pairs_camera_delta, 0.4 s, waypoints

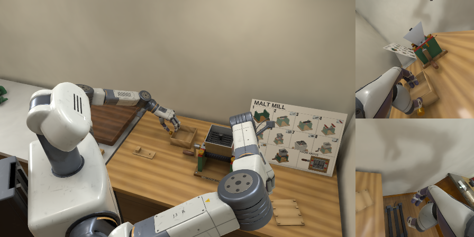R 270 222 909, 4 77 63, 45 55 -70, 35, tips 15 22 125, 24 72 125, 6 72 126, -10 41 66, -21 39 60. L -31 57 1464, 33 79 52, -89 6 46, 32, tips 15 -23 124, 24 -70 125, 7 -70 125, -10 -40 66, -21 -39 60. Base. Camera 1780, -3 -78 -63

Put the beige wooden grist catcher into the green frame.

R: position x=+0 y=+0 z=+0 grip=-1 thumb thumb_x=+0 thumb_y=+0 thumb_z=+0 index index_x=+0 index_y=+0 index_z=+0 middle middle_x=+0 middle_y=+0 middle_z=+0 ring ring_x=+0 ring_y=+0 ring_z=-1 little little_x=+0 little_y=+0 little_z=+0 | L: position x=+4 y=+31 z=+28 rotation rx=-0.1 ry=+0.3 rz=+0.8 grip=-7 thumb thumb_x=+0 thumb_y=-5 thumb_z=-1 index index_x=-1 index_y=+4 index_z=-1 middle middle_x=+0 middle_y=+3 middle_z=-1 ring ring_x=+0 ring_y=+0 ring_z=-1 little little_x=+0 little_y=+0 little_z=-1 | base forward=+0 left=+0 turn_left=+0.0
